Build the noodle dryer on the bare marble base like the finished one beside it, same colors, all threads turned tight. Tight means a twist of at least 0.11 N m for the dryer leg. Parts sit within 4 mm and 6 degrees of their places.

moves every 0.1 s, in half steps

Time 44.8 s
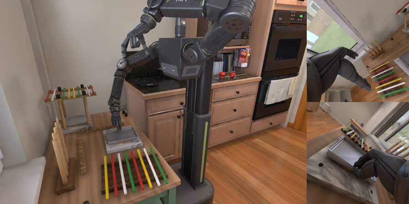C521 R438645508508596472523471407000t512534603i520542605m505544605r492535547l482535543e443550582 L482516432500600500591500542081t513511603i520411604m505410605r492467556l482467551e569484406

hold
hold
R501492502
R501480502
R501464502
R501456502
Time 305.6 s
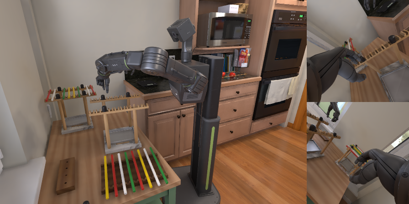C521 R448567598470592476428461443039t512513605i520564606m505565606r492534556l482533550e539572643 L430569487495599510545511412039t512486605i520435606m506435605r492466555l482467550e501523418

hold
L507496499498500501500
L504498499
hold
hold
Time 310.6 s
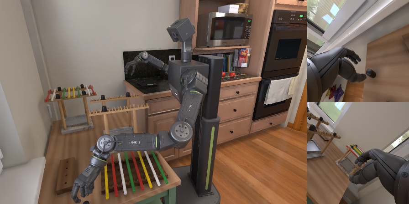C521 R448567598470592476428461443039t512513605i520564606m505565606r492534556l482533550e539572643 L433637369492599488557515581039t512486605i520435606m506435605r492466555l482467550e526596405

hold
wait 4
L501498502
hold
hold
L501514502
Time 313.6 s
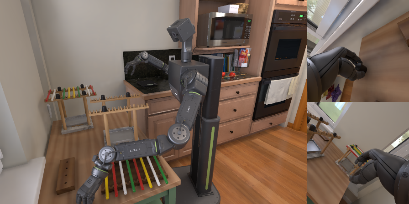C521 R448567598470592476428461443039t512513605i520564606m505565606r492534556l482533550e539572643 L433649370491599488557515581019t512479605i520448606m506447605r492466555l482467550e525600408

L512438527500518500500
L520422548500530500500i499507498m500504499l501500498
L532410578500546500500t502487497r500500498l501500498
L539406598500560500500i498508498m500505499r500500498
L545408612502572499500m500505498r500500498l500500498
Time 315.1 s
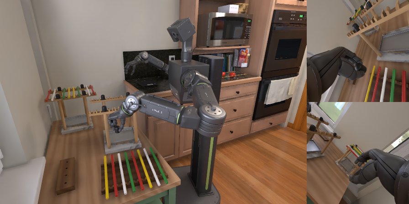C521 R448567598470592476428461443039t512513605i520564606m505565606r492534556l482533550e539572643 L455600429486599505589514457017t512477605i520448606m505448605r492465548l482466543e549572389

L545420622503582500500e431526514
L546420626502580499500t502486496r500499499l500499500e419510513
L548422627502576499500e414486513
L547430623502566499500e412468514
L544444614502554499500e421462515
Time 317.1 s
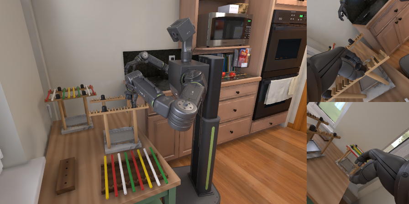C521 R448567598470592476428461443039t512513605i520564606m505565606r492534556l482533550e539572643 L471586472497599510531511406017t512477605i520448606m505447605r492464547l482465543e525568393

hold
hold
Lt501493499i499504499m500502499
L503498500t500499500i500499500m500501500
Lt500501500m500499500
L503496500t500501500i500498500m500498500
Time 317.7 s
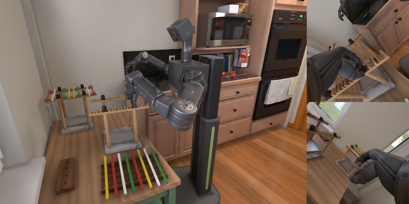C521 R448567598470592476428461443039t512513605i520564606m505565606r492534556l482533550e539572643 L471586472497599510531511406020t511479605i520447606m505446605r492464547l482465543e525568393

L502482499t500502500i500498500m500497500
L502462499t500502500i500497500m500497500
L503436500t501507499i500490499m500492500r500500502l500501502
L503418500i500490499m500492500r500501503e478452505
L503422500t501504500r500501506l501502504e486448499
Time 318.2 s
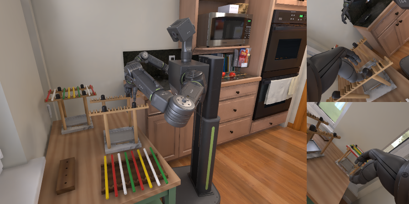C521 R448567598470592476428461443039t512513605i520564606m505565606r492534556l482533550e539572643 L471575473497599510531511405036t512485604i520437605m505437605r492465549l481466545e523564394

Re501500502 L502438499m500497500r500501505l500500503e493448501
L502466499l500500503
L502482499r500500502l500500502
Lr500500502
hold
Ll500500501
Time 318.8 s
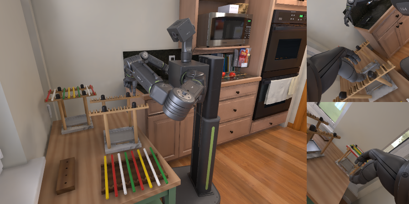C521 R448567598470592476428461443039t512513605i520564606m505565606r492534556l482533550e539571643 L471569472497599510531511406038t512486605i520435605m505436605r492466555l482467549e522557394

hold
R503492500e497494500 L503492500e500492500
R502480499e497482500 L504480499l501501501e500480500
R502462499e497466500 L504464499e500464500
R502448499e497452500 L503450497e498454501
R504436499e496442501 L502438499e496444501
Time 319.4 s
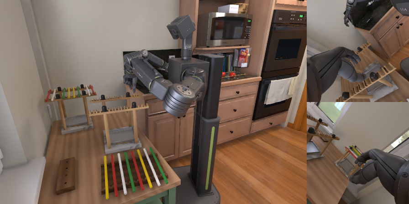C521 R448562598470592476428461443039t512513605i520564606m505565606r492534556l482533550e538567643 L471564472497599510531511406038t512486605i520435605m505436605r492466555l482467550e522552394

R504440499e496444501 L502440499e496446501
R503448500e498450501 L503448500e497450503
R502452499e497454500 L503452500e498456501
R502450499e500452500 L503452500e498452501
R503448497e500448500 L502450499e500450500
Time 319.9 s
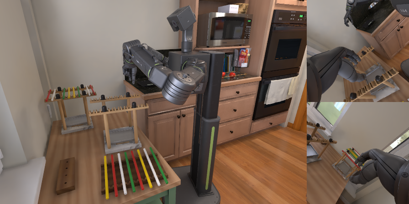C521 R448550598470592476428461443039t512513605i520564606m505565606r492534556l482533550e538556643 L471552473497599510531511406038t512486605i520435605m505436605r492466555l482467550e521541394

R504446499e500446500 L502448499e500448500
R504448499e500448500 L503448497e500448500
R503448500e500450500 L504448499e500450500
R502448499e498448501 L503448500e500448500
R502452499e498452501 L502452499e498454501
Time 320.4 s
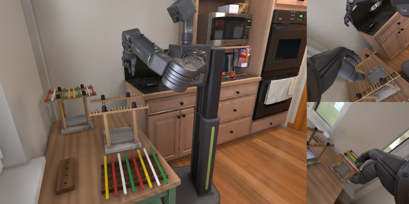C521 R448538598470592476428461443039t512513605i520564606m505565606r492534556l482533550e538544643 L471541472497599510531511406038t512486605i520435605m505436605r492466555l482467550e522530394

R502458499e500456500 L502458499e498458501
R503466500e504458499 L502466499e502460499
R503476500e504468499 L503478500e504468499
L504490499
hold
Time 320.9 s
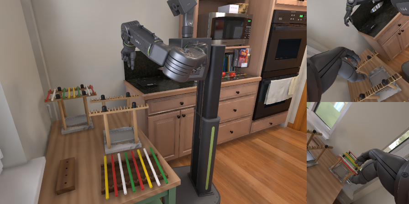C521 R448532598470592476428461443039t512513605i520564606m505565606r492534556l482533550e539536643 L471534473497599510531511406038t512486605i520435605m505436605r492466555l482467550e522522394

hold
hold
L503502482500494500500t500496500i500503500m500503500
L502512462500486500500t500494500i500504500m500505500
L504546436501474502500i500504500
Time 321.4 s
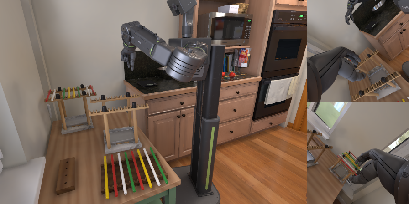C521 R448532599470592476428461443039t512513605i520564606m505565606r492534556l482533550e539536643 L471536469497599510536511407031t512482605i520438605m505439605r492466555l482467550e525522393

L504580421501462502500t500495500i500504500m500505500
L505612410501452502500t500496500i500504500m500504500
L509626409501444502500i500504500
L519636414501438502500t500496499i500501500l500500499
L530638424500434503500t500499500i500501500
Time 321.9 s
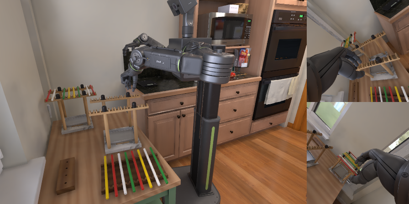C521 R448532598470592476428461443039t512513605i520564606m505565606r492534556l482533550e539536643 L472561450492599510569513428021t512476604i520443605m505444605r492466555l482467550e550524387

L547640434498430501500i500501500
L557640444500430503500t500501500
L565634453500432503500l500500501
L567630459500434503500
L569630460500434503500
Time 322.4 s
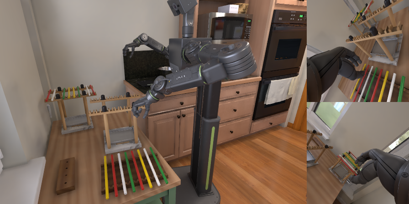C521 R448532598470592476428461443039t512513605i520564606m505565606r492534556l482533550e539536643 L483589439488599504594513468021t512477604i520444605m505444605r492466555l482467550e566519388

L567632462501434504500
L567634462500436506500
L566636460500440506500
L561634461498446504500
L556630463498454504500
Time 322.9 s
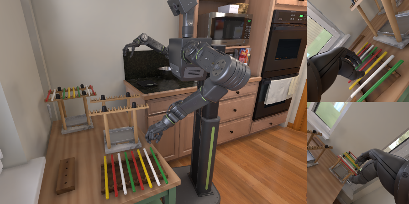C521 R448532598470592476428461443039t512513605i520564606m505565606r492534556l482533550e539536643 L499622429485599498597515517021t512477604i520444605m505444605r492466555l482467550e561529388

L541610474497468503500e455570509
L524586485498480501500e459558511
L509552495
hold
hold
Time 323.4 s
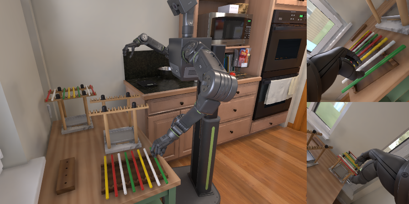C521 R448532598470592476428461443039t512513605i520564606m505565606r492534556l482533550e539536643 L503636427485599496595516528021t512477604i520444605m505444605r492466555l482467550e554540390

hold
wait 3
L499500498
hold
hold
hold
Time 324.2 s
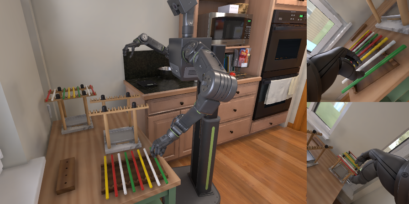C521 R448532598470592476428461443039t512513605i520564606m505565606r492534556l482533550e539536643 L503636426485599496595516528021t512477604i520444605m505444605r492466555l482467550e554541390

L500512500
L500526500
L500540500
L499546498
L499544498
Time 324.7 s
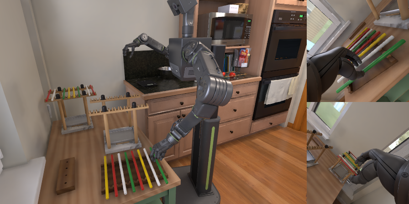C521 R448532598470592476428461443039t512513605i520564606m505565606r492534556l482533550e539536643 L502643426485599496595516528021t512477604i520444605m505444605r492466555l482467550e551545391

L499536498
L500522500
hold
hold
hold
L503502500t500498500i500502500m500502500
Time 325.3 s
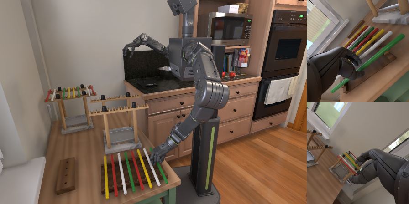C521 R448532598470592476428461443039t512513605i520564606m505565606r492534556l482533550e539536643 L502647426485599496595516528021t512477604i520444605m505444605r492466555l482467550e550548393

Lt500495500i500504500m500505500
Li500504500
Lt500496500i500504500m500505500
Lt500496500i500504500m500505500
Lt500498500i500504500m500505500
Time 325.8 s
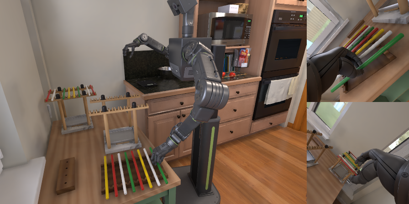C521 R448532598470592476428461443039t512513605i520564606m505565606r492534556l482533550e539536643 L502648426485599495595516528010t512472605i520450605m505450606r492466555l482467550e550549393

Lt500501500i500505500m500500499
L500498500t500496499i499501500m500502499
L500482500t501489497i499502499m500504498r500500499l500500498
L500462500500504500500t502483494i499504497m500507497r500500497l501500498
L493432504500516500500t502484494i499506497l501500498
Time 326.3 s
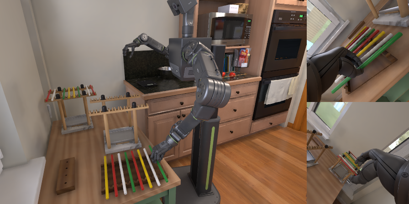C521 R448532598470592476428461443039t512513605i520564606m505565606r492534556l482533550e539536643 L502644426485599496595516527007t513470604i520450605m506451605r492466553l482467549e551547392

L484410509500534497500i499507498m499508497r500500498l501500498
L466390516500554494500t501486495m499509496r500500498
L451382523501568492500r500500498l500500498
L448388526501572492500i499508497r500500498l500500498
L451400526501570492500
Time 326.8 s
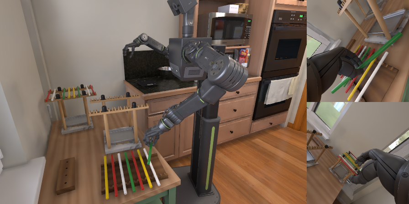C521 R448532598470592476428461443039t512513605i520564606m505565606r492534556l482533550e539536643 L494621430490600501598510485007t513470604i520451605m506451605r492466551l482467546e559530388

L455412525500564494500r500500498l500499498
L458422522500558494500
L461428520500554497500
L461430520499556496500r500499498l500499499
L458424522498564494500
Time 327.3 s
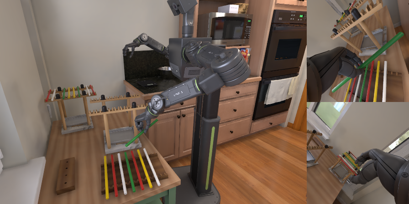C521 R448532598470592476428461443039t512513605i520564606m505565606r492534556l482533550e539536643 L485605434496600502584505445007t513470604i521451605m506451605r492465548l482466544e561524388

L455416528496576493500
L452408533496584493500
L452406536496586495500r499499499l500499499e419510500
L450408537495586497500e405506505
L449412538492584496500
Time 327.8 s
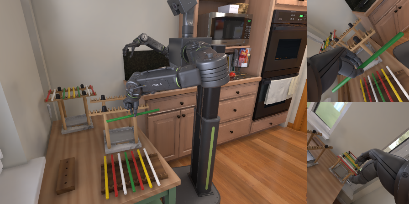C521 R448532598470592476428461443039t512513605i520564606m505565606r492534556l482533550e539536643 L474585441500600499536499407007t513470604i521451605m506451605r491464547l482465543e547526388

L447418542492584496500
L445424549490582498500e368496533
L441432558492582499500e364480544
Re497500500 L439442565490582501500e359456559
Re497502500 L437454574491584502500e359436575
